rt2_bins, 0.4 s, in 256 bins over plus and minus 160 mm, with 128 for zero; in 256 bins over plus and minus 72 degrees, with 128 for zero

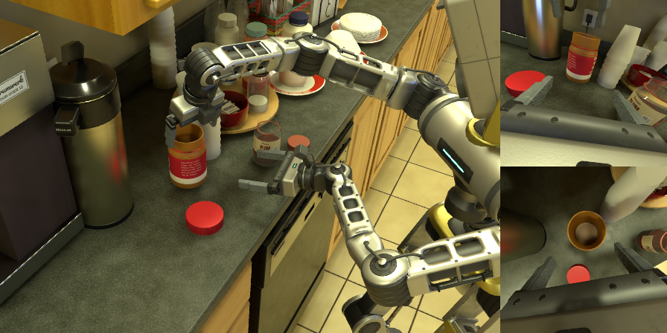R 589 -300 181, 9 -29 -95, -91 -42 4, 110. L 454 -253 80, 78 -60 -17, -61 -79 0, 110. Camera 773 701 934, -24 -73 -64, -96 28 3

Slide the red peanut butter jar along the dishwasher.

0 127 107 128 126 123 116 1 128 128 128 128 128 128 0
